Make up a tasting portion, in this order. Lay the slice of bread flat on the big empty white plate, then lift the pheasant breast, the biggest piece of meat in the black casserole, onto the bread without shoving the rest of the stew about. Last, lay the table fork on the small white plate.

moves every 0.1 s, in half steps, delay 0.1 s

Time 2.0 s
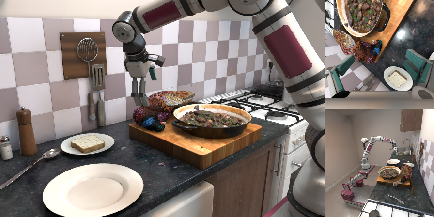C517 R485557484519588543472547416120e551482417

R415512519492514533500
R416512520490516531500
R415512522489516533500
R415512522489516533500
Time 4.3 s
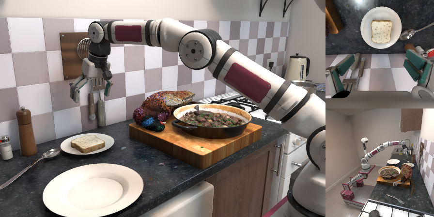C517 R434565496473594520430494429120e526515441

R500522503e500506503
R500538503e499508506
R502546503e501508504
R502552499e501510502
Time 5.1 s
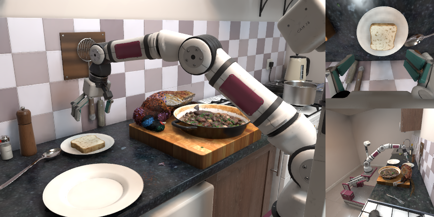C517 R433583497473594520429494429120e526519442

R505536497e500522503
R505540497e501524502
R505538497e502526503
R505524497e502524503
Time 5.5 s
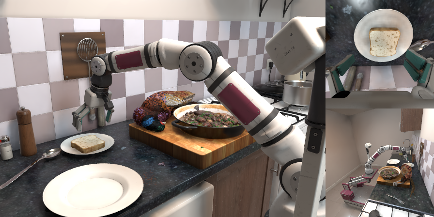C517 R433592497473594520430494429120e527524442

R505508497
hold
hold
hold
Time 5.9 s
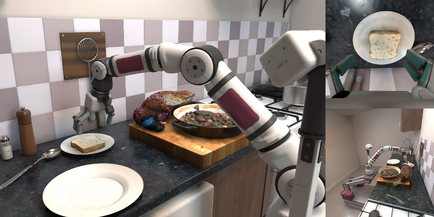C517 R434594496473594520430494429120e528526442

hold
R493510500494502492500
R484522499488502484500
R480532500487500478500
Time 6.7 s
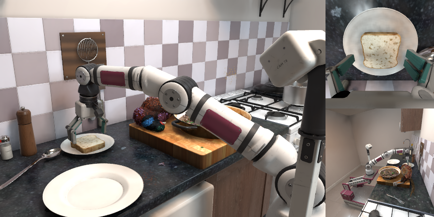C517 R428605496491599508428499431120e513549450

R499534498
R502518499
hold
hold
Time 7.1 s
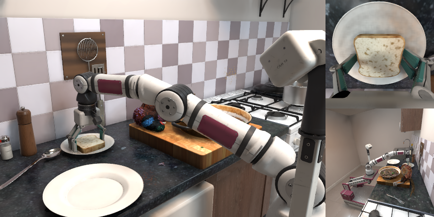C517 R428612496493600507428500431110e510556452

R503496500500500500492
hold
hold
hold
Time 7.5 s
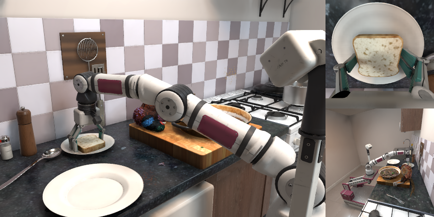C517 R427611496493600506428499430103e510556452

R503500500502500499483
hold
R504502502502500499477
R504502502
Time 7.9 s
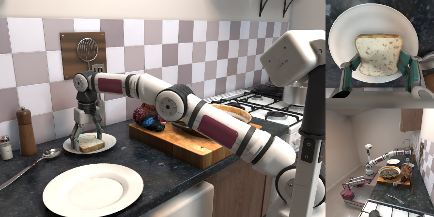C517 R427610496492600506428498430086e510556452

R505504504
R505502504
R505498504
hold
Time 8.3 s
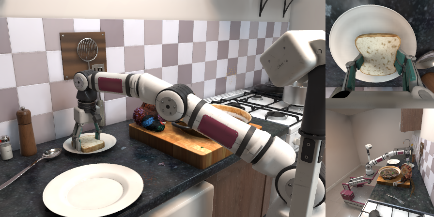C517 R427609495492600506428498431074e510556452

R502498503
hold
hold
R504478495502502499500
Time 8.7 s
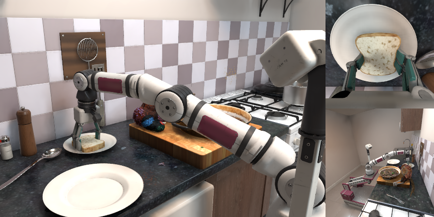C517 R427609496492600506428499430073e510556452

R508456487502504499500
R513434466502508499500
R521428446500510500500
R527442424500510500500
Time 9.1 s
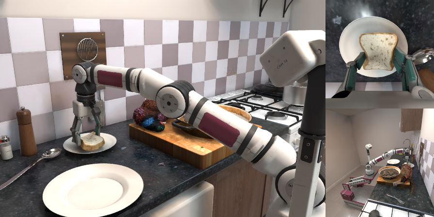C517 R429600491494600507425500433073e511552450

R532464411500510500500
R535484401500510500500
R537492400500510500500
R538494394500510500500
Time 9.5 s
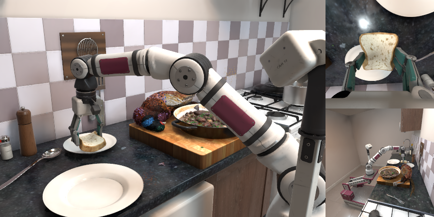C517 R436594472494600508421500439075e520531437

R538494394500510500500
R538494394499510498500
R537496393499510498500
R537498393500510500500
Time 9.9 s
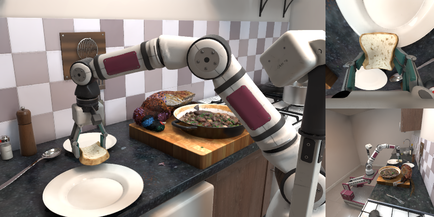C517 R443594449495600508416500446073e530519424

R537500397500510500500
R534514402499508498500
R528530416
R524534437500502500500
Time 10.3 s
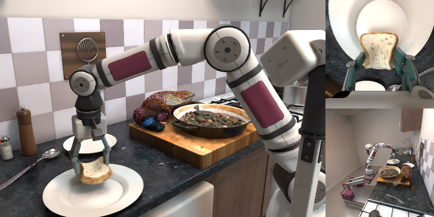C517 R450597427495599509413500451072e537512414

R515524460
R507512483
hold
R503496500497500500500
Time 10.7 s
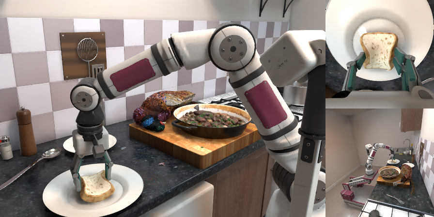C517 R452603420495599509412500452072e538511410

hold
R503496500
hold
R504504499
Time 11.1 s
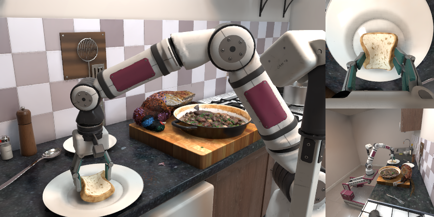C517 R453603419496600508412500452072e538511410

R504512499501500502516
R504516499
R504514499500500500540
R504508499500500500529
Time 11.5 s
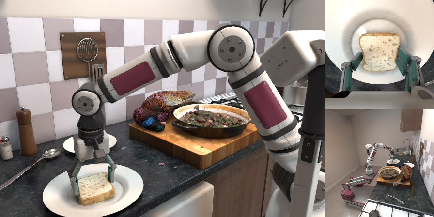C517 R453606419495600509412500452092e538512410

hold
hold
hold
hold
R503474500
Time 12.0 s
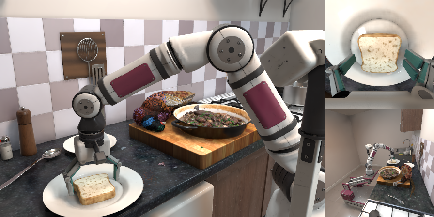C517 R453607419495600509412500452116e537512410

R504452502500502500500
R507426507499514506500
R513414515498526511490
R526410530499534516500
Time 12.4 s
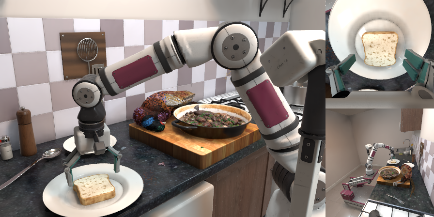C517 R454598420494599509410499456116e541510410

R541420547499536516500
R551434562498536514500
R556444568496534515491
R558450571496534515500
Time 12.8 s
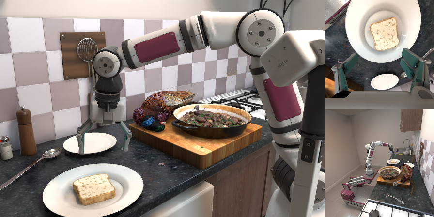C517 R461582429485598510403487480106e555503412

R561452572496534515500
R561456572493534515500
R561460572493534515490
R562464576495536513500
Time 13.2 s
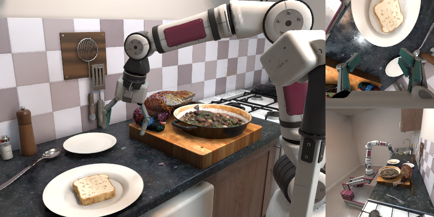C517 R473572445476597511403476506097e571498414

R562468576494534512500
R567472580495536506500
R570476581497538502489
R569482583497538500500
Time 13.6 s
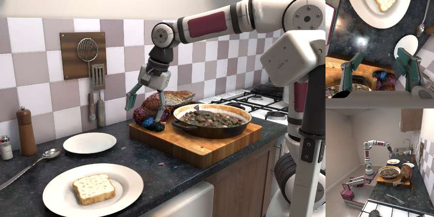C517 R487566462471595513411468532087e582497415

R569486583497538500500
R569490583497538500500
R573492585498538501490
R573494585498538501500
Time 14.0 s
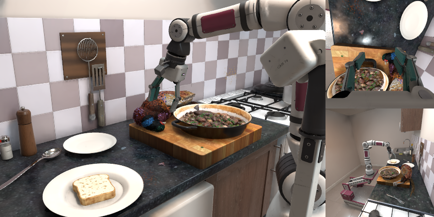C517 R501563480475595518424469557076e586497416

R570492585500538503500
R570494585500540503500
R570494585500538503500
R572496584501538504500
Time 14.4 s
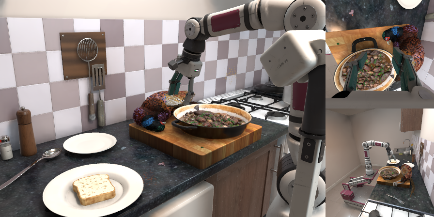C517 R516562499479595523444469577066e585497418

R570494581501538504488
R566496576495534506500
R559500566488528511500
R560500563483528514500
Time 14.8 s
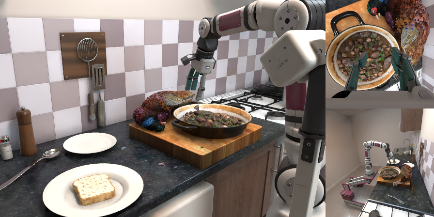C517 R531562517483595526468470590056e581498423

R560500560480528517500e457514553
R560504560478526518500
R553508558479524515500
R548524557481522511500
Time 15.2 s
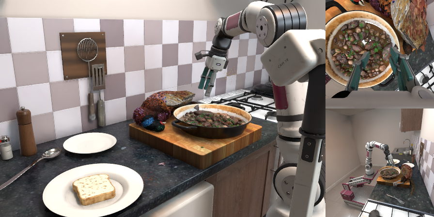C517 R544563531476596516491481598054e572501434

R537536552486516508500
R520540535493508505500
R502532513
R497516502
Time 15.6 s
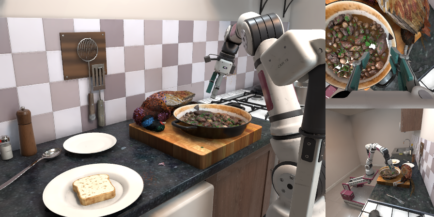C517 R552570542471595508503492600054e568507449

hold
hold
R502496499
hold
R499506498500502500500
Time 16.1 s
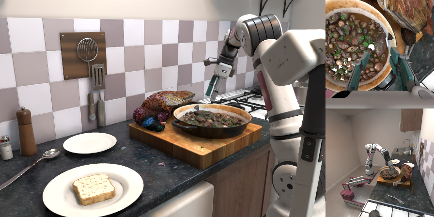C517 R551573542471595509503492600054e567507449

R494522499500508500500
R490542500500510500500
R487556502501510502500
R485556503501508502500
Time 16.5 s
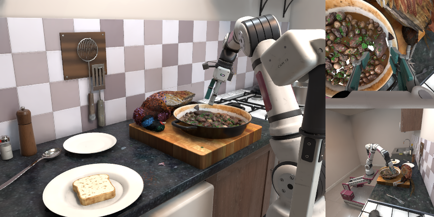C517 R550579543472595510508492599054e566507449

R485548503
R488540501
R493526497
R495512496
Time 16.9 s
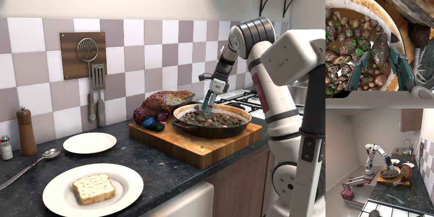C517 R547590544471595511511492599054e563509452

R498504497
hold
hold
R502498499500500500489
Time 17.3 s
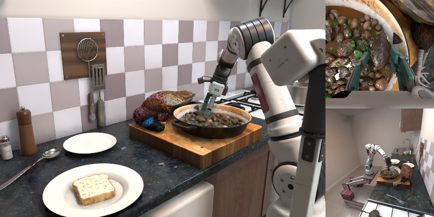C517 R546592543471595512511491599054e563509452

hold
hold
hold
hold
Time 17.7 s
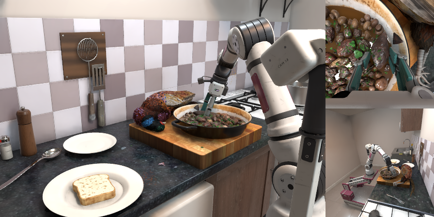C517 R546592543471595511511492599049e563509452

R502498499502500499494
hold
hold
R502482499
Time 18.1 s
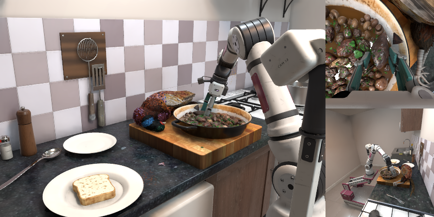C517 R546592543471595512511491599048e563509452

R502466499
R499446498
R499434498
R502426499
